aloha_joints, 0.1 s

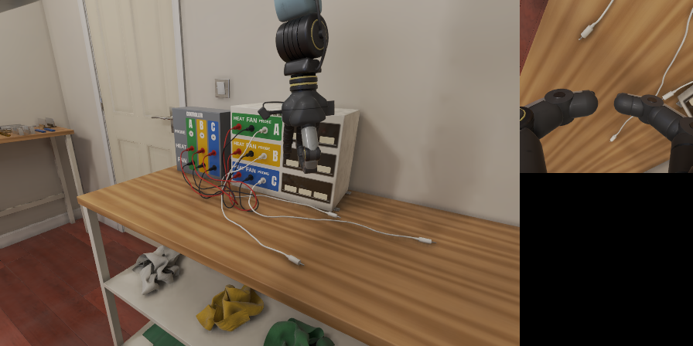R joints 0 52 -11 120 6 8 -46, 581 -125 1034, 0 -13 -99, 84 54 -7, 16, tips 0 -21 158, 30 125 156, 0 18 160, -30 125 157. Torso joints 836. Camera 39 -326 1222, 81 49 -33, 53 -85 3
[0.008, 0.901, -0.184, 2.095, 0.106, 0.144, -0.800, 0.10, 0.000, -0.021, 0.158, 0.030, 0.125, 0.156, 0.000, 0.018, 0.160, -0.030, 0.125, 0.157, 0.836]

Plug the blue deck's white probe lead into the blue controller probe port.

[0.117, 0.974, -0.168, 1.951, 0.182, 0.204, -0.838, 0.11, 0.000, -0.021, 0.158, 0.030, 0.125, 0.156, 0.000, 0.018, 0.160, -0.030, 0.125, 0.157, 0.835]
